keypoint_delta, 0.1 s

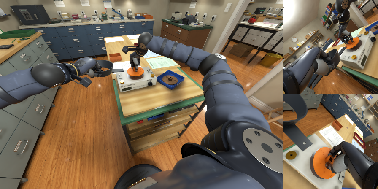R -47 345 579, 0 100 0, -50 0 87, 24, tips 16 27 124, 21 65 126, 4 66 126, -13 59 122, -27 61 109. L -224 282 423, 6 85 52, -31 51 -80, 0, tips 17 -41 123, 21 -54 125, 5 -48 122, -12 -48 122, -26 -51 109. Base. Head -28 46. Camera 1286, 0 72 69, 100 0 0

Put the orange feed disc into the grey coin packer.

R500503500493500513507500487t502526491i499483495m500490496r500500499l500500500 L500500500500499499500499499t497462477i497527484m500516488r500500500l500501500
